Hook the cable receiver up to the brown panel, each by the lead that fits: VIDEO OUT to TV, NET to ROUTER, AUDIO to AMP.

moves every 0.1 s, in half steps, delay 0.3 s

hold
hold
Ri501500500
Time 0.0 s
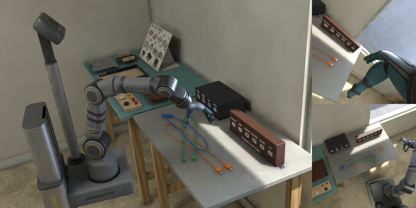C528 R517692555500600500598500521081t513490603i520589604m505590605e422658579

Rm501500500
Ri502500500m502500500
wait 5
R502494500
R502482500e500482500
R500464500e500464500
R500446500e500448500
R500432500e502444500
R502434500e502444500
R502438500e502444500
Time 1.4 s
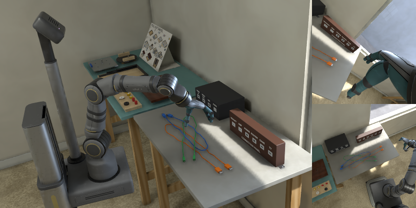C528 R517690555500600500598500521081t513490603i520589604m505590605e422656579

R502444500e500444500
R502448500e500444500
R502458500e498444500
hold
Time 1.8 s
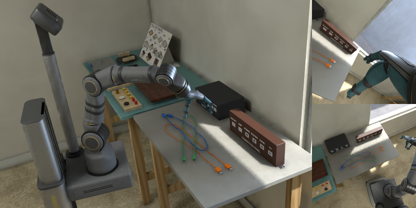C528 R517680555500600500598500521081t513490603i520589604m505590605e422647579

hold
hold
hold
hold
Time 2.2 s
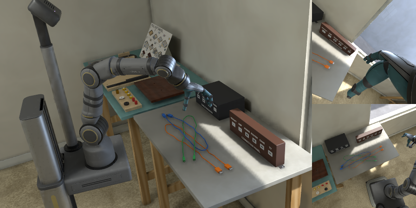C528 R517672555500600500598500521081t513490603i520589604m505590605e422639579

B504501503
B516503510
B532506519
R508502504 B546509527
B554511533
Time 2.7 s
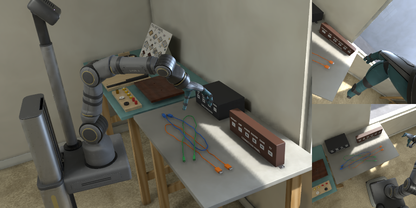C528 R517672555500600500598500521081t513490603i520589604m505590605e422638579

B558512535
B556512534
B549510530
B537507523
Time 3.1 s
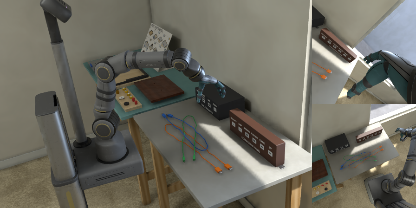C528 R534672571500600500596500528081t513490603i520589604m505590605e438638588

B522504514
B512502505
B515500501
B529500499
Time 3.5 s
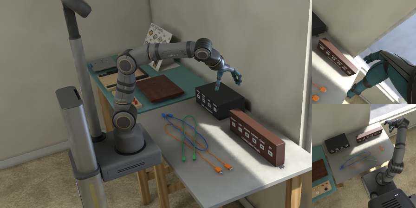C528 R554672592500600500593500536081t513490603i520589604m505590605e455638600

B545500499
B554500499
B555500500
B548500500
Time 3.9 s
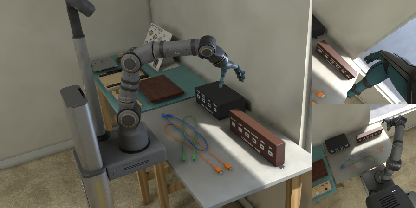C528 R558672595500600500593500537081t513490603i520589604m505590605e462638604

B535500500
B518500499
hold
hold
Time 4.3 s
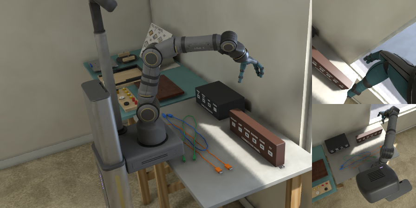C528 R580672604500600500593500537081t513490603i520589604m505590605e482638612

R498498498
hold
hold
hold
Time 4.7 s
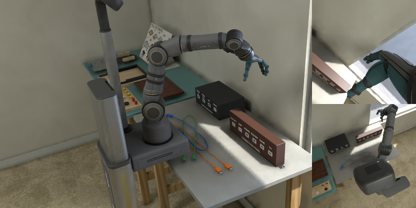C528 R584672605500600500593500537081t513490603i520589604m505590605e486638613

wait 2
R502506498500500502500
R502520492498500504500
R501538486496500508500
R501560478495500512500
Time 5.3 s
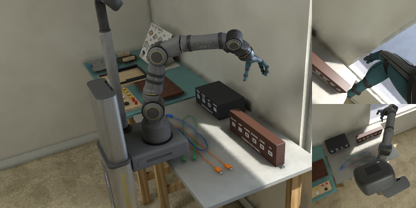C528 R584672605500600500593500537081t513490603i520589604m505590605e486638613

R498580470495500516500e519506487
R494600462495500520500e523508481
R485616455495500524500e524508473
R475630451496498526500e526510466
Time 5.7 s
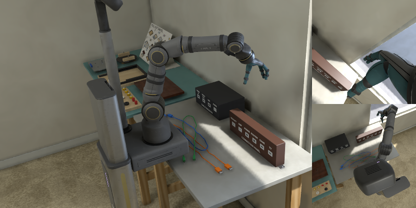C528 R584677603497600499593504537081t513490603i520589604m505590605e488638613

R465640450498496528500e526512458
R453644453502494528500e523516451
R443644457506492528500e517518441
R434640466510490525500e510520433
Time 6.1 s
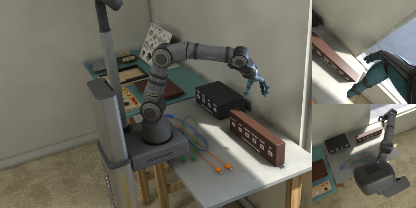C528 R582694597485599496592516537081t513490603i520589604m505590605e491639610

R428630474511486521500e500520426
R425614484515484515500e487522423
R426596494517482509500e473522419
R428576502518482501500e459522420
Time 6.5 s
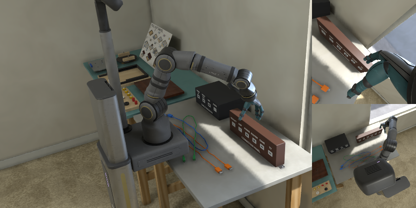C528 R573717590470595497587529541081t513490603i520589604m505590605e495642601

R434556510518482493500e445522423
R443534513515482487500e434522430
R451516515513482481500e426522438
R461498512511484475500e419520447
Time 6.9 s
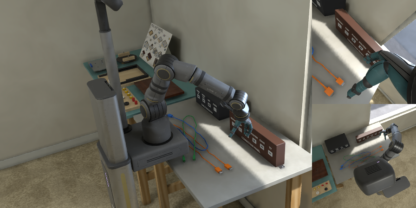C528 R561733588463593501580531551081t513490603i520589604m505590605e492645589

R467486510506484472500e415520457
R474476508502486470500e414518467
R480472505498488470500e419518479
R484470501496490472500e425516486
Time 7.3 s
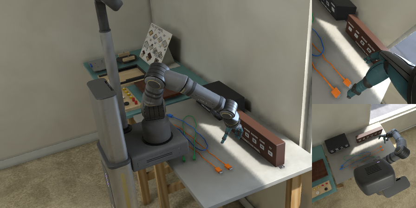C528 R553738590471596506577520561081t513490603i520589604m505590605e481649579

R486470499494492474500e432514494
R488472497495494478500e442510497
R492476496495496482500e454508501
R496482496495498486500e466506502
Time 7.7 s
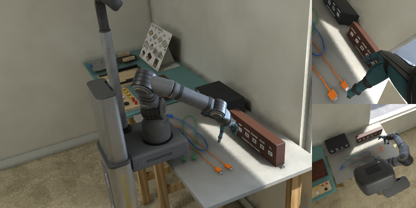C528 R549734591487599504575507566081t513490603i520589604m505590605e468651574

hold
R500494500498498496500
hold
hold
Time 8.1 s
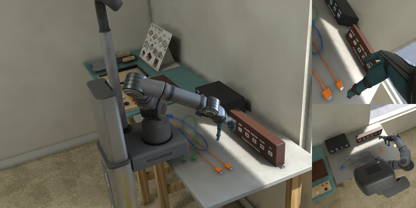C528 R548730590498600501573501568081t513490603i520589604m505590605e460653574

R502500500500500500500
hold
hold
hold
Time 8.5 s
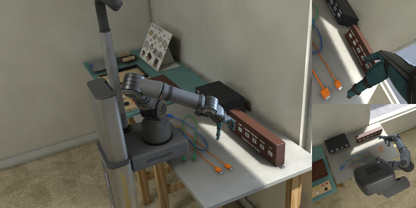C528 R548729590500600500573500568081t513490603i520589604m505590605e459653574

R502532502t500504501i500493501m500496500
R502564502t500509501i500487501m500490500
R502602502t500511501i500486501m500488500
R502620502t500513500i500489500m500488500
R502616502t500511500i500489500m500488500
R500598502t500511500i500489500m500488500
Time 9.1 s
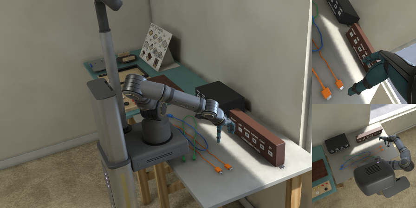C528 R548735590500600500573500568073t513496605i520579606m505583605e460654573

R500568502t500512500i500496500m500488500
R500542502t500505500i500495500m500495500
Rt500503500m500496500
Rt500499500i500499500m500499500
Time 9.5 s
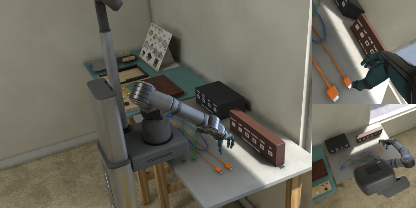C528 R548752590500600501573500568045t513509605i520566606m505568605e467660566

R502502500t500505499i500497499m500496499
Rt500502500i500499500m500499500
Rt500502500i500498500m500499500
Ri500501500m500501500
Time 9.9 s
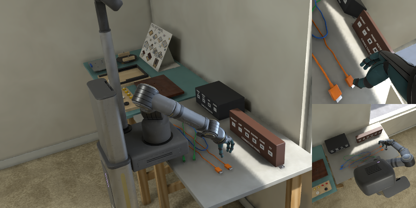C528 R548756591500600500573500568037t513514605i520563606m505563605e469662564

R502518500
R502550500500502500500i500501500
R504576500
R502586500
R502574500
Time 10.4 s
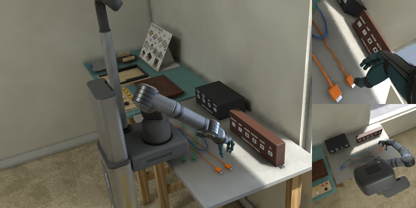C528 R548757590500600500573500568033t513516605i520562605m505562605e469662564

R500556502
R500534502
R502516502498502500500
hold
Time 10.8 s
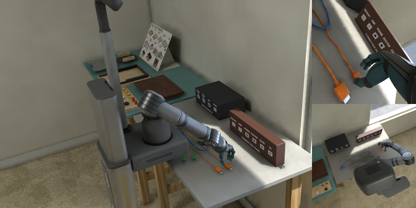C528 R548769590500600501574500568034t513516605i520562605m505562605e475669559

hold
hold
hold
Rt500505500i500495500m500496500
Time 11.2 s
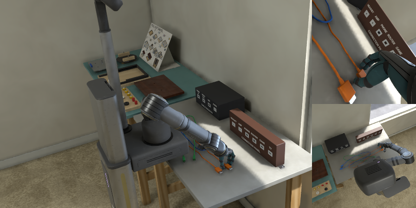C528 R548773590500600500574500567034t513516605i520562605m505562605e477671558

R500500500500502500500
Rt500505500i500495500m500496500
Rt500505500i500494500m500496500
Ri500495500m500496500
Rt500504500i500494500m500496500
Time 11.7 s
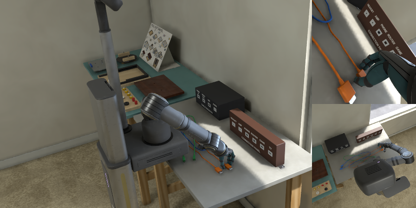C528 R548773590500600500574500567028t513519605i520559605m505560605e477670558

Rt500504500i500494500m500496500
Rt500505500i500494500m500496500
Rt499500500i500494500m500501500
R502500502t500504499i500498499m500499500
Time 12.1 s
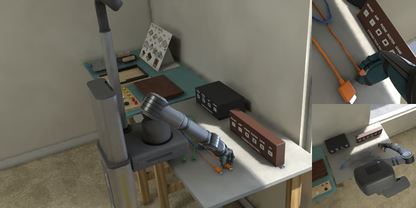C528 R548773590500600500575500567018t513523605i520553606m505555605e477670559

R502486502500498500500t500509497i499497498m500497498
R500468506500496500500t502514496i499496498m500495498
R501440516500486500500t502512496i499495498
R498422534500476502500i499494498m500494498
